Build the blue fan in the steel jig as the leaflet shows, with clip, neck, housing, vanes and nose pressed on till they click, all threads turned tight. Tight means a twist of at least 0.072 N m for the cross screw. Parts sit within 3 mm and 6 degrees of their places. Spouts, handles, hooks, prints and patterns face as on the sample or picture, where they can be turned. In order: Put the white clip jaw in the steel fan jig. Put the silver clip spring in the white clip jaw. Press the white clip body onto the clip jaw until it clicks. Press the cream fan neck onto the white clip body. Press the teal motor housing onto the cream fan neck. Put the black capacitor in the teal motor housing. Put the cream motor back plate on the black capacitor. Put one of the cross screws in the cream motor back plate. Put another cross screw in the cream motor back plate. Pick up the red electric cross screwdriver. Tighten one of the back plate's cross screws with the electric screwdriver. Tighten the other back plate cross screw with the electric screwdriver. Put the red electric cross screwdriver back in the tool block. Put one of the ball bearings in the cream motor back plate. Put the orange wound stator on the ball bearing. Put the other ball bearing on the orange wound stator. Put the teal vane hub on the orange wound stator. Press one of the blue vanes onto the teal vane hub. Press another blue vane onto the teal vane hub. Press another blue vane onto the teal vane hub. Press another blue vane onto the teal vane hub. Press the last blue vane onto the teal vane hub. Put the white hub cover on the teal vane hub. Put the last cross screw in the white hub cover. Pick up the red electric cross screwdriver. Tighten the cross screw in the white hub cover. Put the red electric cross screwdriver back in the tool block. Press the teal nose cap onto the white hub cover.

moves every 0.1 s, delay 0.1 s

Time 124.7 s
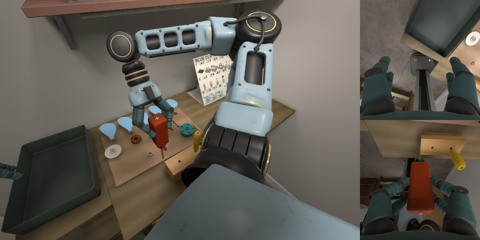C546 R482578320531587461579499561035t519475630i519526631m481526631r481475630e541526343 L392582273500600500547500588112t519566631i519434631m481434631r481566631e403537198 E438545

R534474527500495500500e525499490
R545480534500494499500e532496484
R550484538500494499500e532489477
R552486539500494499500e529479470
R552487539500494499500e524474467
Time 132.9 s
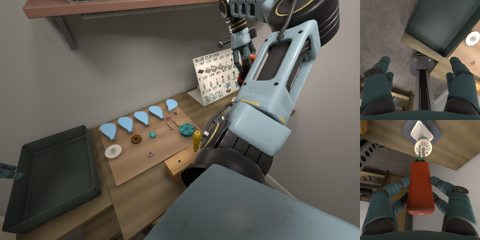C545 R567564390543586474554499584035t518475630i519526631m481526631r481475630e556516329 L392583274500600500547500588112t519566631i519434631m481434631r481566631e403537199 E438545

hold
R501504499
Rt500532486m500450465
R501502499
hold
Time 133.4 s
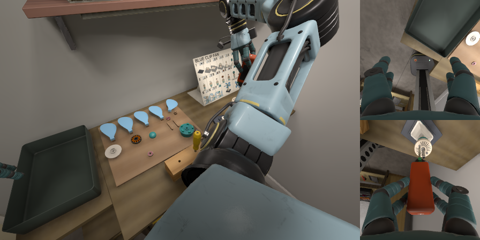C546 R567564390543586474554499584035t518475630i519526631m481526631r481475630e556516329 L392582274500600500547500588112t519566631i519434631m481434631r481566631e403537198 E438545

R501503499
R501503499500501500500
hold
hold
hold
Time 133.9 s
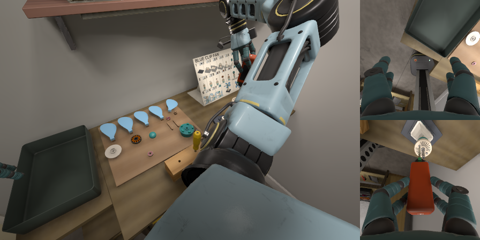C546 R567564390543586473554499584035t518475630i519526631m481526631r481475630e556516329 L392582274500600500547500588112t519566631i519434631m481434631r481566631e402537198 E438545

hold
hold
R501503499500499500500
R501502499500497500500
R501501499500496500500
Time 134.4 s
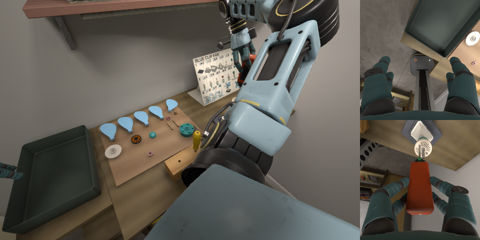C546 R567564390544586474552499585035t518474630i519525630m481526631r481475630e556516329 L392582274500600500547500588112t519566631i519434631m481434631r481566631e402537198 E438545

R501500499500495500500
R501499498501494500500
R501498498501494500500
R500497498501495500500
R500497498500496500500
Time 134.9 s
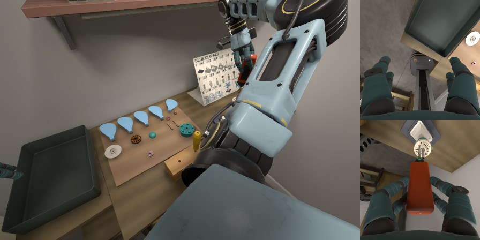C546 R567564389546586478545499589035t518474630i519525630m481526631r481475630e557514326 L392582273500600500547500588112t519566631i519434631m481434631r481566631e402537198 E438545

R500496498500497500500
R500495498500497500500
R500494498501497500500
R500494498501497500500
hold
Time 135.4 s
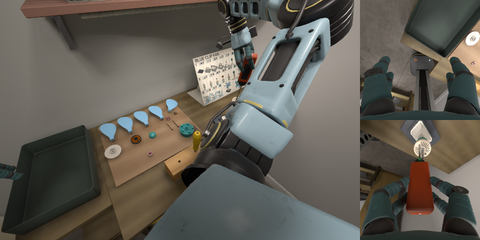C546 R567563389547586480540499592035t518474630i519525630m481525631r481475630e557514325 L392582273500600500547500588112t519566631i519434631m481434631r481566631e402537197 E438545

hold
hold
R505496494
R510493490
R516491486
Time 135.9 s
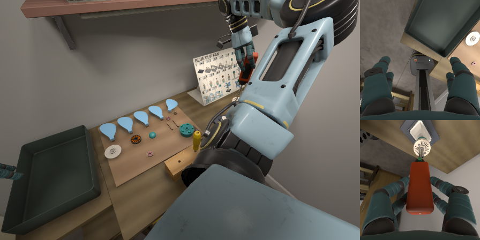C546 R567562389547586482538499592035t518474630i519525630m481525631r481475630e558513324 L392582273500600500547500588112t519566631i519434631m481434631r481566631e402537197 E438545

R520491487
R520491498
R516493510499500500500
R511496516
R507499516
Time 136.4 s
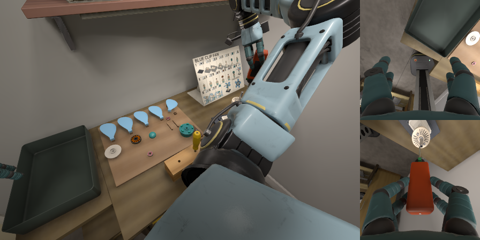C546 R575559389547586481538499592035t518474630i519525630m481525631r481475630e560513322 L391582273500600500547500588112t519566631i519434631m481434631r481566631e402537198 E438545

R504500509
hold
hold
hold
hold
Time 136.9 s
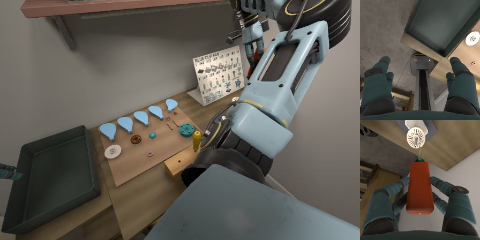C546 R576559392547586481538500592035t518474630i519525630m481525631r481475630e558515326 L391582273500600500547500588112t519566631i519434631m481434631r481566631e402537197 E438545

hold
R500501499
R500503498
R500504498
R500504498
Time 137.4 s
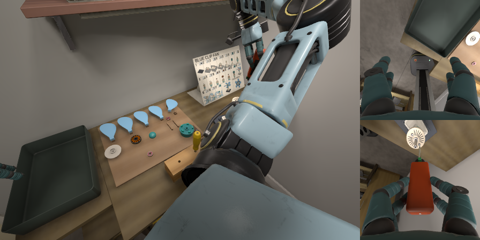C546 R576560392547586481538499592035t518474630i519525630m481525631r481475630e558515326 L391582273500600500547500588112t519566631i519434631m481434631r481566631e402537197 E438545

R500504498
R500504498
R500503498
R500502498
R500502497
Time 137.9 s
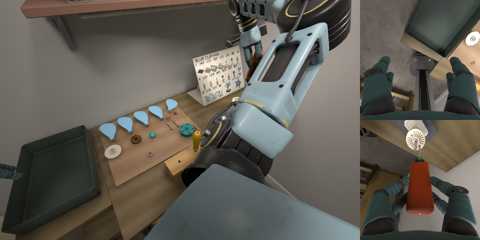C546 R576563392547586481538499592035t518474630i519525630m481525631r481475630e559516326 L391582273500600500547500588112t519566631i519434631m481434631r481566631e402537197 E438545

R500503498
R500498499
R501498499
hold
hold
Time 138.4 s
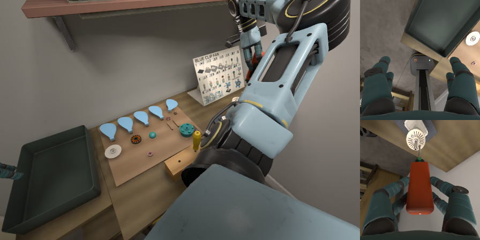C546 R576563392547586481538500592035t518474630i519525630m481525631r481475630e559516326 L392582273500600500547500588112t519566631i519434631m481434631r481566631e402537198 E438545

hold
hold
R500498498
R500501499
R500502499
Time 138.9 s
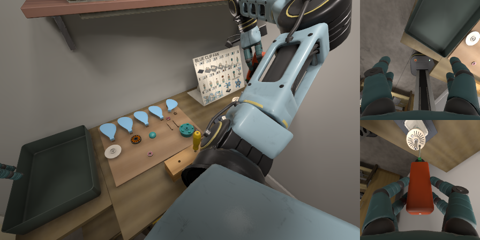C546 R576563392547586481538500592035t518474630i519525630m481525631r481475630e559516326 L391582273500600500547500588112t519566631i519434631m481434631r481566631e402537198 E438545

R500503498
R500503498
hold
R501504499
hold
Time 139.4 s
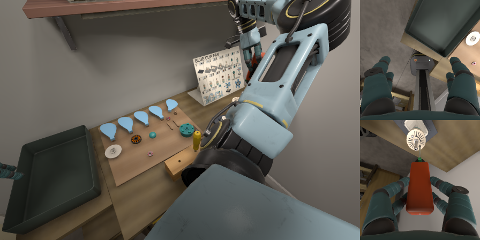C546 R576563392548586481538499592035t518474630i519525630m481525630r481475630e559516326 L392583274500600500547500588112t519566631i519434631m481434631r481566631e402537198 E438545

hold
R502504499
R502504500
hold
R501503500
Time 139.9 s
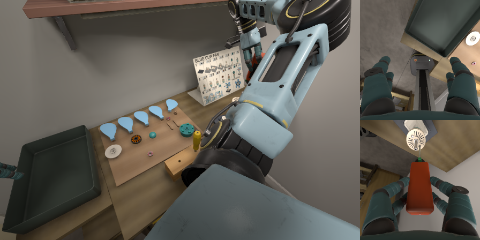C545 R576563392547586481538499592035t518474630i519525630m481525630r481475630e559517327 L392583274500600500547500588112t519566631i519434631m481434631r481566631e403537199 E438545

R500503500i499452468m499451466r499549467
hold
R500504499
R500504498
hold
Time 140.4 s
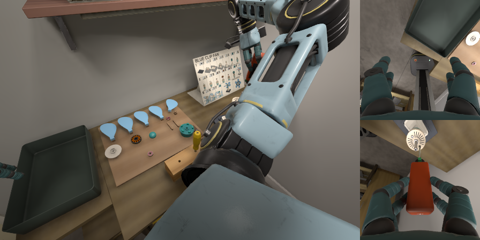C546 R576564392547586481538499592035t518474630i519525630m481525630r481475630e559517327 L392583274500600500547500588112t519566631i519434631m481434631r481566631e402537198 E438545

R501503498
R502503499
R502503499500501501500
R502504500
hold
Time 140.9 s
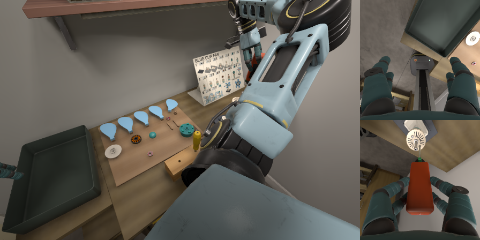C546 R576564392547586481539499592035t518474630i519525630m481525630r481475630e559517326 L392583274500600500547500588112t519566631i519434631m481434631r481566631e402537198 E438545

hold
R500503500
hold
R500504499
hold
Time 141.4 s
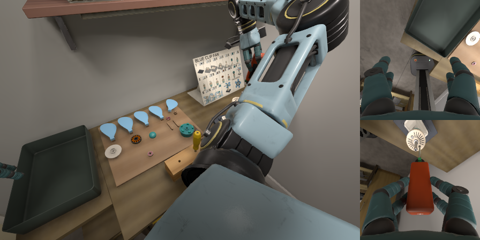C546 R576564392547586481539499592035t518474630i519525630m481525630r481475630e559517327 L392583274500600500547500588112t519566631i519434631m481434631r481566631e402537198 E438545

hold
R501503499
hold
R501503499
R501504499
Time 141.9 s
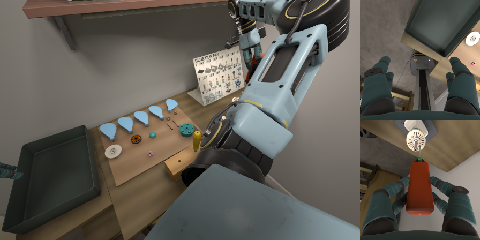C546 R576564392547586481539499592035t518474630i519525630m481525630r481475630e559517327 L392582274500600500547500588112t519566631i519434631m481434631r481566631e402537198 E438545

hold
R501503499
hold
hold
R501503499
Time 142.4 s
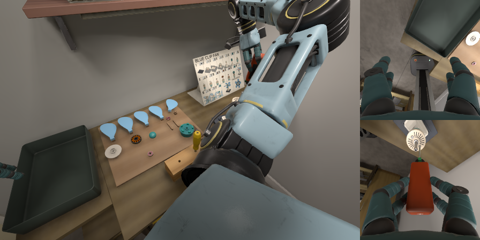C546 R576564392547586481539499592035t518474630i519525630m481525630r481475630e559517327 L392582274500600500547500588112t519566631i519434631m481434631r481566631e402537198 E438545

R501504499
hold
R501503499
hold
hold
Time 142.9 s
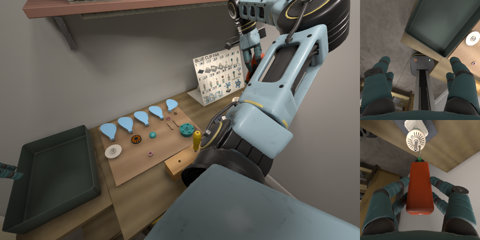C545 R576564392547586481539499592035t518474630i519525630m481526630r481475630e560517327 L392583274500600500547500588112t519566631i519434631m481434631r481566631e403537199 E438545

R501504499
hold
hold
R501503499500502500500
hold
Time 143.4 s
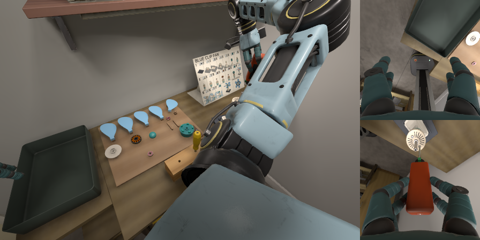C545 R576564392547586481537500593035t518474630i519525630m481526630r481475630e560517327 L392582274500600500547500588112t519566631i519434631m481434631r481566631e402537199 E438545

hold
hold
R501503498500500501500
R501502498500498501500
R500501498500496500500
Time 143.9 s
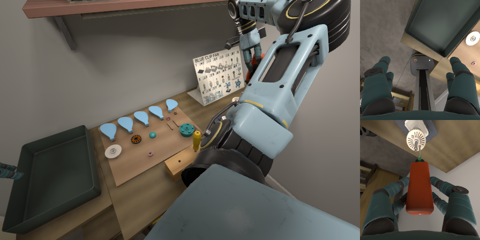C546 R576564392547586482536500593035t518474630i519525630m481526630r481475630e560517327 L392582274500600500547500588112t519566631i519434631m481434631r481566631e402537198 E438545

R500500498500495500500
R500499498500495500500
R501498498500495500500
R501497498500495500500
R501497498501495500500
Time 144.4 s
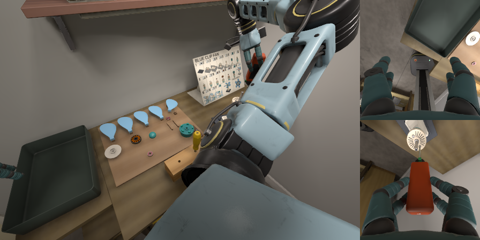C546 R576564392549586485529500596035t518474630i519525630m481526630r481475630e561516324 L392582273500600500547500588112t519566631i519434631m481434631r481566631e402537198 E438545

R500496497
R500495497500497500500
R500494498500497500500
R500495498
R500496498
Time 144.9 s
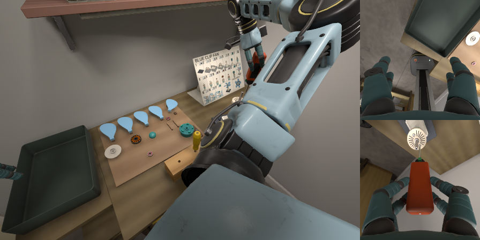C546 R576563392550586488523500597035t518474630i519525630m481526630r481475630e561515322 L391582273500600500547500588112t519566631i519434631m481434631r481566631e402537198 E438545

R500497498500499500500i499452468m499451466r499549467
Ri499452468m499451466r499549467
Ri499452468m499451466r499549467
Ri499452468m499451466r499549467
R500497498t501533486i499452468m499451466r499549467
R500489498i499452468m499451466r499549467
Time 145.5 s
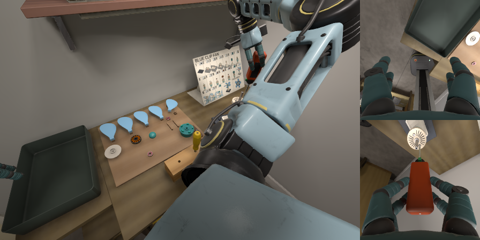C546 R576562392550586489522500598035t518474630i519525630m481526630r481475630e561515322 L391582273500600500547500588112t519566631i519434631m481434631r481566631e402537198 E438545

R501478498i499452468m499451466r499549467
R500462497500503500500i499452468m499451466r499549467
R499450497500505500500i499452468m499451466r499549467
R492446494501507500500i499452468m499451466r499549467
R484451490501508500500i499452468m499451466r499549466
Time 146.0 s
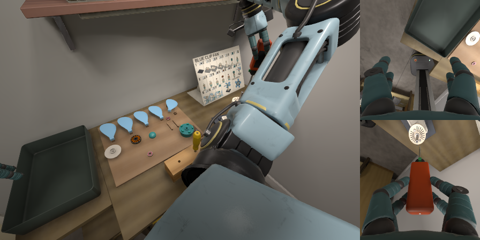C546 R576549392549586487526500597035t519474630i519525630m481525630r481475630e559513323 L391582273500600500547500588112t519566631i519434631m481434631r481566631e402537198 E438545

R472468483500509500500e483487499
R461486477500510500500e489486493
R453504472500510500500e495488490
R450516470500511500500e499492490
R449523469500511500500e500494492
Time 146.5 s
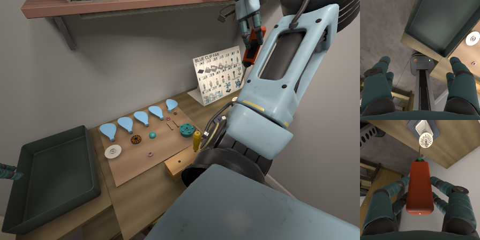C546 R561541384547586481539499592035t519474630i519525630m481525630r481475630e553507321 L392583273500600500547500588112t519566631i519434631m481434631r481566631e402537198 E438545

R450526468500512501500e499495494
R450527466500511501500
R451527464500512501500
R452527462499512501500
R453527461499512501500e502503503
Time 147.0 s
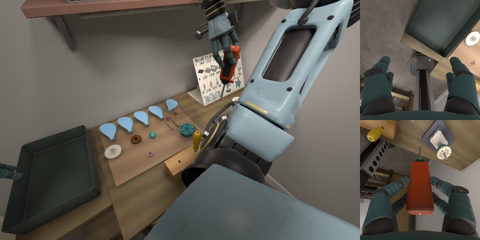C546 R537553369543586473555499584035t519475630i519525630m481525630r481475630e553504317 L392582273500600500547500588112t519566631i519434631m481434631r481566631e402537198 E438545

R455527459499512501500e505506505
R457527457500512501500e509512509
R459527455500512501500e507511508
R461527453500512501500e508514511
R462526451500512501500e504510509
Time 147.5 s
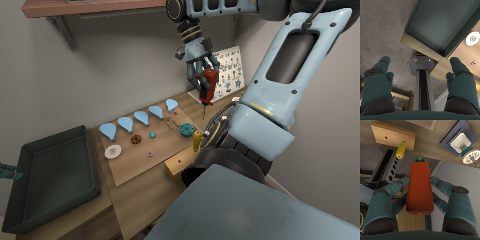C546 R520564353539586467567499574035t519475630i519525630m481525630r481475630e555507319 L392582273500600500547500588112t519566631i519434631m481434631r481566631e402537198 E438545

R464526450500512501500e504512512
R465527449499512501500e501513514
R467528450499511502500
R469531454499510502500
R474532459500509501500
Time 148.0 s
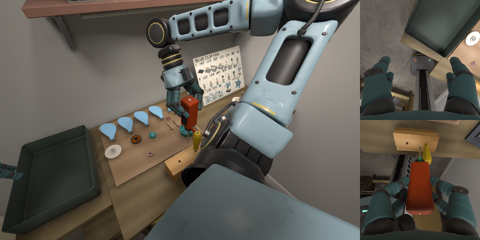C546 R504577333532586461578499563035t519475630i519525630m481525630r481475630e556511324 L392582273500600500547500588112t519566631i519434631m481434631r481566631e402537198 E438545

R481530470500507501500
R489525481
R495516490
hold
hold
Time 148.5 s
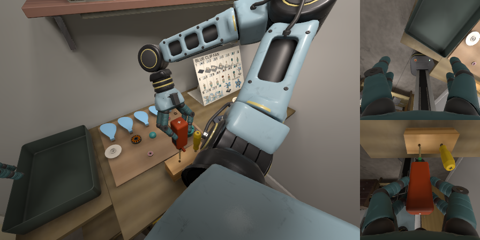C546 R498588323529586459582499557035t519475630i519525630m481525630r481475630e552513329 L392582273500600500547500588112t519566631i519434631m481434631r481566631e403537198 E438545

hold
hold
hold
R501502499
R501506499499500500500
R501509498
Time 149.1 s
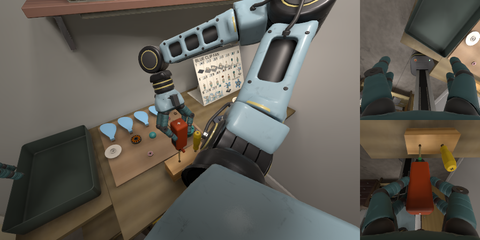C546 R497589323528587459582500557035t519475630i519525630m481525630r481475630e552513329 L392582273500600500547500588112t519566631i519434631m481434631r481566631e403537198 E438545

R501510498
R500514498
R500519499
R501524498
R501526499
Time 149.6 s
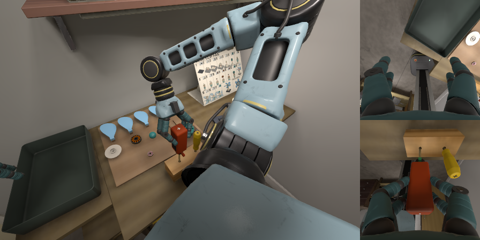C546 R497595323529586458582500557035t519475630i519525630m481525630r481475630e550515332 L392582273500600500547500588112t519566631i519434631m481434631r481566631e402537198 E438545

R501523498
R500519498
R500513498
R500509499
R501505499
